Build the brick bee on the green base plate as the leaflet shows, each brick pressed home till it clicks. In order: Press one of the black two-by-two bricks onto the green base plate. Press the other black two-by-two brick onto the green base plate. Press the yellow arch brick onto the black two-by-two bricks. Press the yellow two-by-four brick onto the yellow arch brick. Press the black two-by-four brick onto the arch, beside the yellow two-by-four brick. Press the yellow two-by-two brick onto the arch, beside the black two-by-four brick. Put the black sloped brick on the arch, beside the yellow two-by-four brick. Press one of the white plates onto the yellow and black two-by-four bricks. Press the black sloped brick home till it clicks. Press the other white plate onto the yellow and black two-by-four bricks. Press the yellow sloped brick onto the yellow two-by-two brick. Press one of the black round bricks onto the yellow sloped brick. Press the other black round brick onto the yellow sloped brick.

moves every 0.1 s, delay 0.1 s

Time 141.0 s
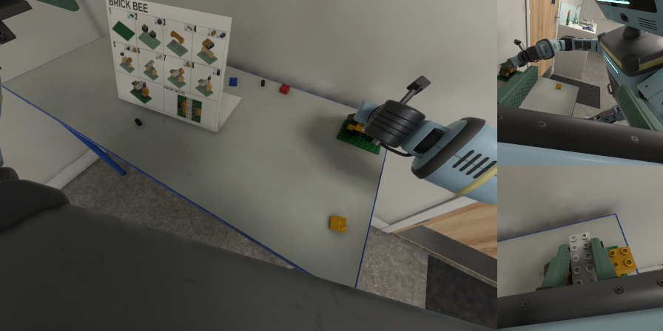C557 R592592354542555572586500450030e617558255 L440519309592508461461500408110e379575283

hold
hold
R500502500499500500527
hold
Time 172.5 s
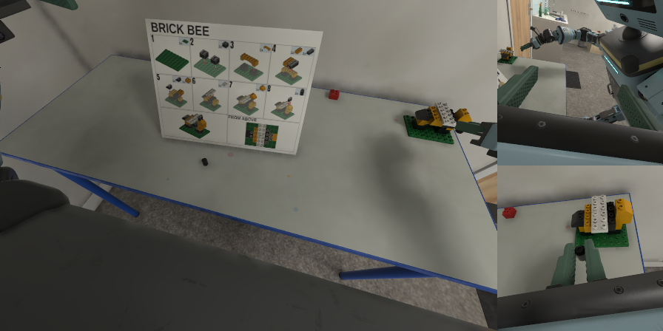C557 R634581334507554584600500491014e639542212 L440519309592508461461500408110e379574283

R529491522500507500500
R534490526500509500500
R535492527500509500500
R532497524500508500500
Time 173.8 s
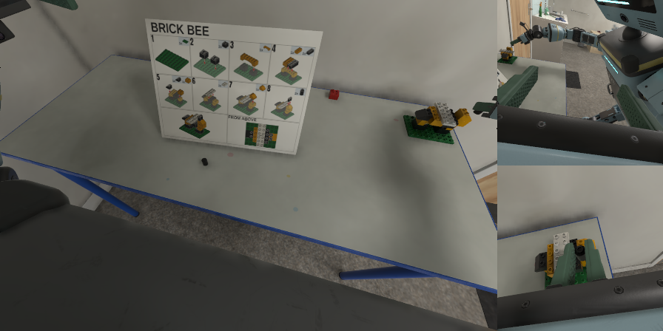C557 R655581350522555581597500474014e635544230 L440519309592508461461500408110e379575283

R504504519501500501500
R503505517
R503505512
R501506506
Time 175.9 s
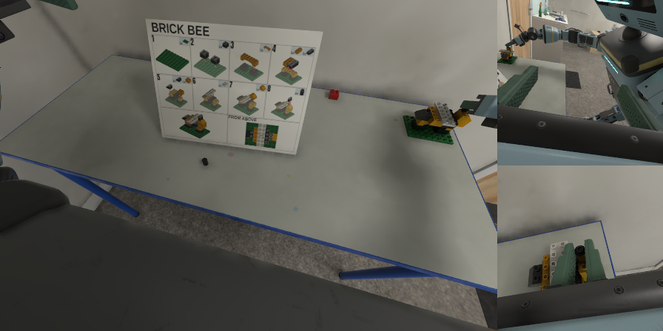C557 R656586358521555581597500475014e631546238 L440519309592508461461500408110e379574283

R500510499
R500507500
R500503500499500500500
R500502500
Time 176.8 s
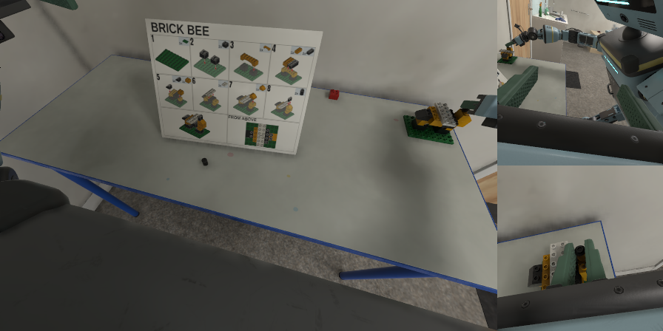C557 R656586357521555581597500475022e631546238 L440519309592508461461500408110e379574283

hold
hold
hold
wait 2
R500493500
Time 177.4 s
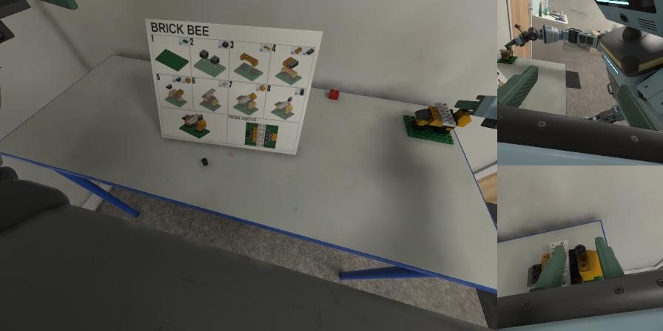C557 R656586358521555581597500475041e631546238 L440519309592508461461500408110e379574283

R500481500
R494471498
R481469494500499500500
R467477490500498500500
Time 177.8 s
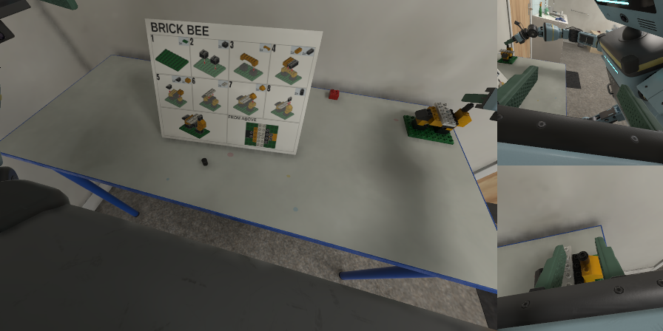C557 R654578357521555581597500475041e633542235 L440519309592508461461500408110e379574283

R457492486500498500500e507495484
R451502484500497501500e506499485
R449505483500497501500e505501487
R449506483500497500500e503503492
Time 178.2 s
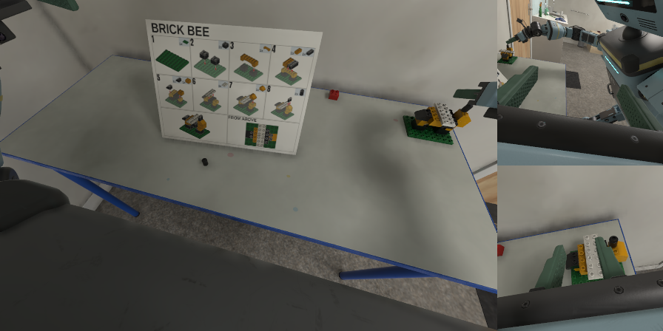C557 R638574352518555582598500478041e635542230 L440519309592508461461500408110e379575283

R449505483500497500500
R449504484500497500500
R449505484500497500500
R449505484500497500500
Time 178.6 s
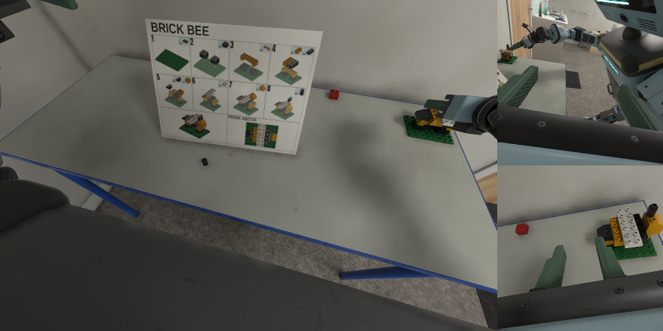C557 R613576343515555582598500482041e636544227 L440519309592508461461500408110e379574283

R449505484500497501500e498503506
R448505484499497501500e496502511
R448504485499496500500e494504515
R448505486500496500500e492507518
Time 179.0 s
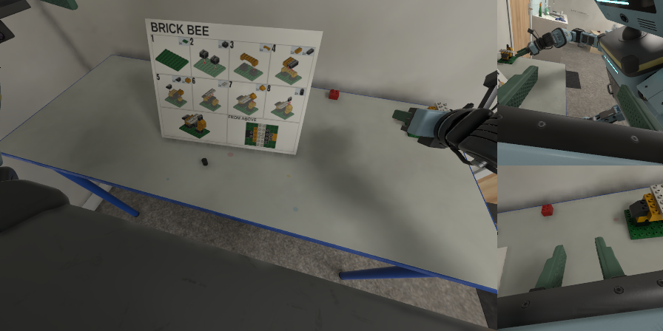C557 R591578336511555583599500487041e634546232 L440519309592508461461500408110e379575283

R448506487500496500500e489509522
R448505488500496500500e487509525
R448505489500495500500e484509527
R447505490500495500500e480510530
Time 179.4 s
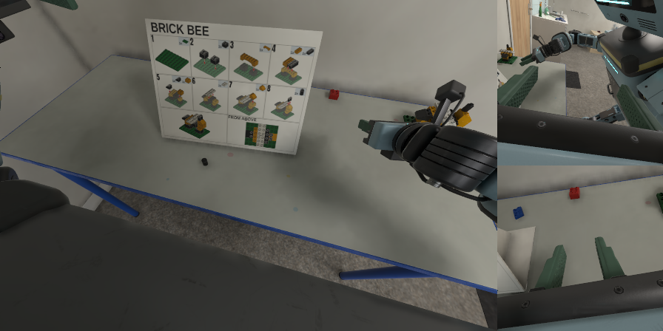C557 R569580330506555583600500493041e628549242 L440519309592508461461500408110e379574283

R446505491500495500500e477510532
R445505493500494500500e474510533
R446505494500494500500e470509533
R446505494500494500500e469510531
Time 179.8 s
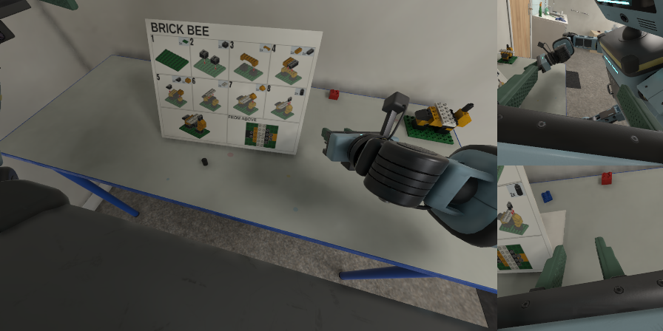C557 R549582327500555584600500500041e620553252 L440519309592508461461500408110e379574283

R446505495500494500500e465510530
R445506497500493500500e464510528
R445505498500493500500e462508526
R445505499500492500500e461506524
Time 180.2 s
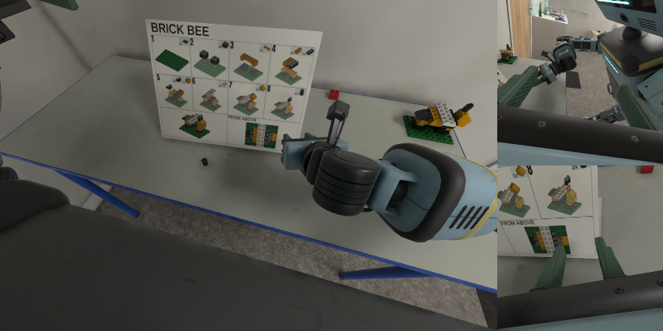C557 R523585325491555583599500511041e601558268 L440519309592508461461500408110e379574283

R445505499500492500500e460506521
R445505499500492500500e459506518
R445504500500492500500e459504516
R445505500500492501500e459504513
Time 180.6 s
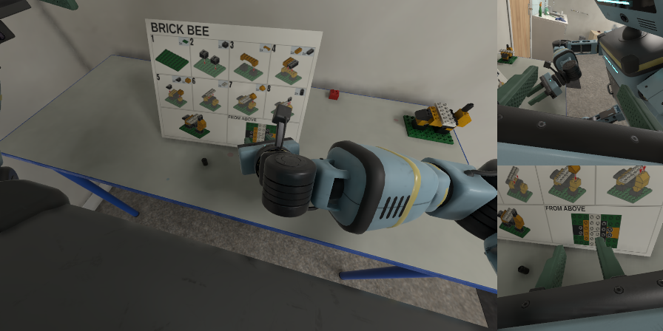C557 R499587325482555582598500522041e584560277 L440519309592508461461500408110e379575283

R446506499500492501500e459503511
R448508499500493500500
R452511499500493500500
R463514499500494500500e472504502
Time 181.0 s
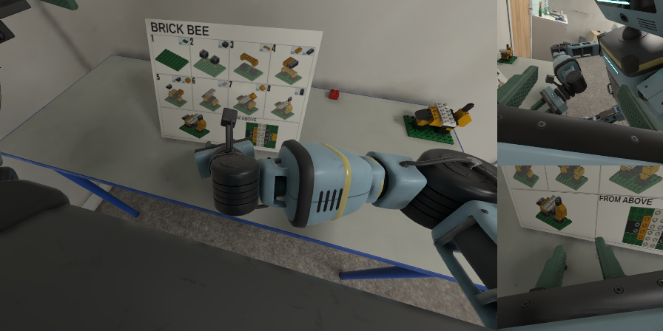C557 R476590324473555579595500532041e566562280 L440519309592508461461500408110e379574283

R479517500e484498502
R491514500e493495502
R498507500e499497501
hold
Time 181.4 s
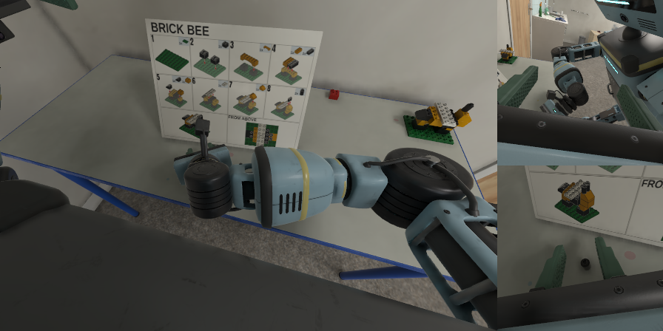C557 R467596324470555578593500536041e561561281 L440519309592508461461500408110e379574283

hold
R500500500500499500500
hold
R500500500500500500500
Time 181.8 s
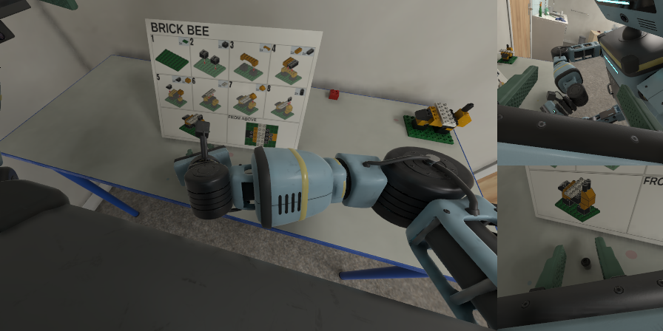C557 R468596324469555578593500537041e562561281 L440519309592508461461500408110e379574283

hold
R500502500
R500512500e498490503
R500522500e494481506
R500523500501500500500e492479506
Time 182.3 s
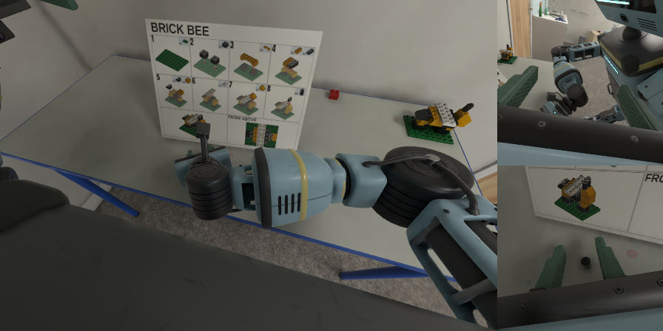C557 R468598324469555578593500537041e561560281 L440519309592508461461500408110e379574283

R500520499e491484504
R500512500e494491502
hold
hold
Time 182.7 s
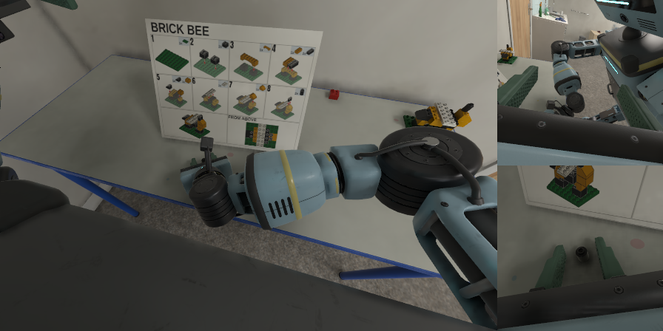C557 R468607324469554578593500536041e558553283 L440519309592508461461500408110e379574283

hold
hold
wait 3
R500500500500500500460
hold
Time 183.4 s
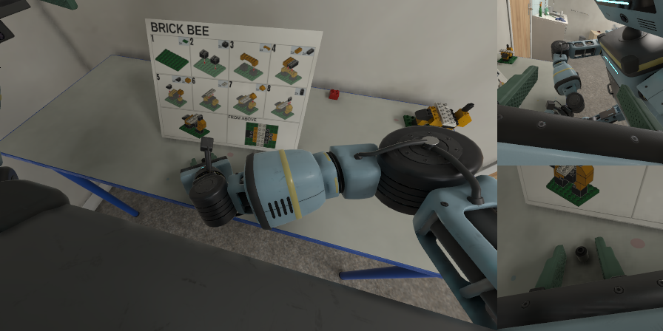C557 R468606324469554578593500536036e558553283 L440519309592508461461500408110e379574283

hold
hold
hold
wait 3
R500486500
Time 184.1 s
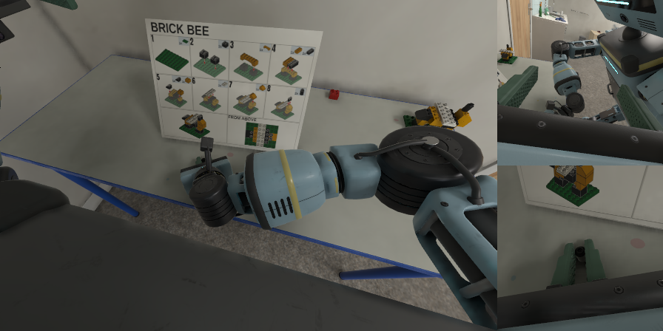C557 R468606324469554578593500536014e558553283 L440519309592508461461500408110e379574283

R501471500
R509462501500502500500e511476503
R521461503500503500500e519473502
R537472505500505500500e531477500
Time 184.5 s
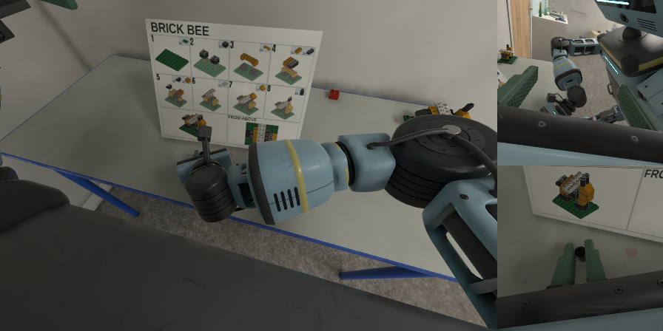C557 R470594325471554579594500535014e563545284 L440519309592508461461500408110e379575283

R550485507500507500500e540487496
R556493508500508500500e545493492
R557494507500508500500e545494489
R557495506500508500500e543492487
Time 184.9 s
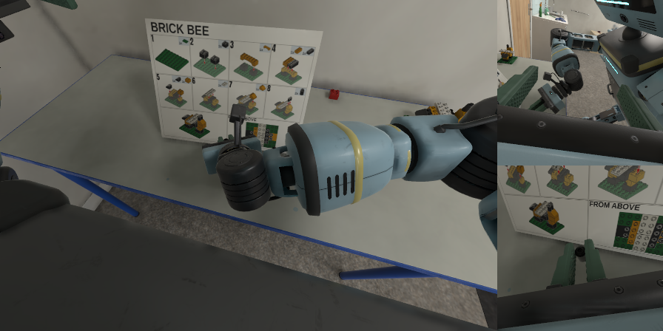C557 R491588327478554581597500526014e581540281 L440519309592508461461500408110e379575283

R557494507500508500500e544492484
R557494507500508500500e541491482
R557494507500508500500
R557494507500508499500
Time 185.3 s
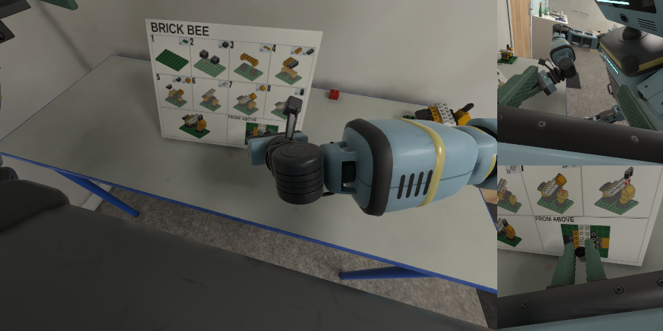C557 R513585329486554583599500516014e595537276 L440519309592508461461500408110e379574283

R556494507500507499500e538493474
R556494507500507500500e536491472
R557493507500507500500e534492470
R557494506499507500500e533494468
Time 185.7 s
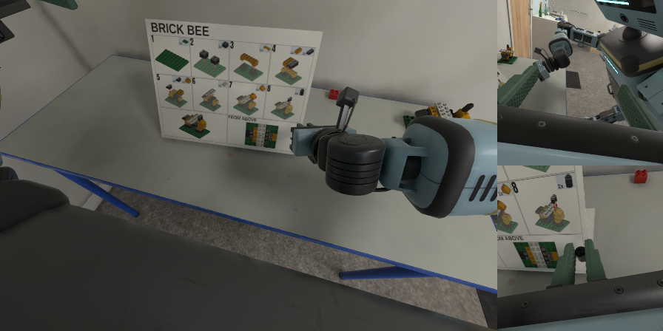C557 R540582333497554584600500504014e615534261 L440519309592508461461500408110e379575283

R557494506500506500500e530494467
R557494506500506500500e525495468
R556494506500506500500e523496468
R556493507500505499500e520496469
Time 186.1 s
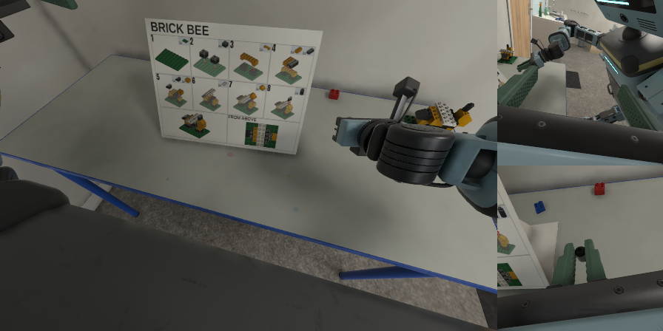C557 R564580336504554584600500495014e626532247 L440519309592508461461500408110e379575283

R556495506500505499500e518497470
R556494506500505500500e516497470
R556494506500504500500e514497471
R556492506500504500500e511496474
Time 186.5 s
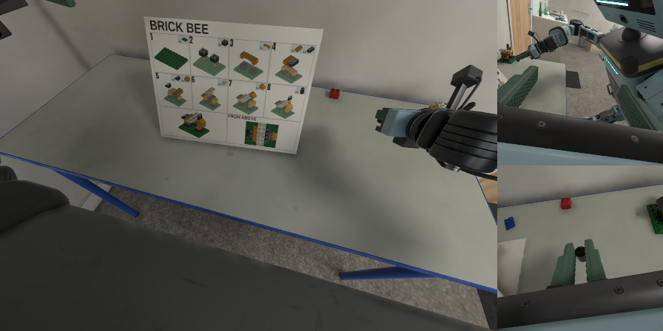C557 R588576338510554583599500488014e633530234 L440518309592508461461500408110e379574283

R556495505500504500500e509497478
R556494506500504500500
R555495506500503500500
R556493506500503500500
